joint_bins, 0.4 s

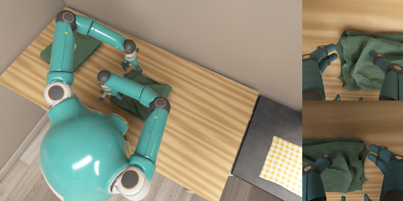R joints 105 -3 -77 87 83 -88 4, 253 208 875, 1 0 -100, -31 95 -1, 70, tips 0 -44 145, 12 43 146, -12 43 146. L joints 115 74 -115 111 -81 59 -19, 449 271 873, 0 0 -100, 31 -95 0, 71, tips 0 45 146, 12 -44 147, -12 -42 147. Torso joints 453. Base. Camera 91 -283 1958, 26 28 -92, 74 -67 0

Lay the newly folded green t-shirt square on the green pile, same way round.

125 128 125 125 125 131 124 110 128 133 128 128 124 128 128 124 128 124 125 128 125 127 125 128 114 128 122 128 128 134 128 128 133 128 128 128 128 128
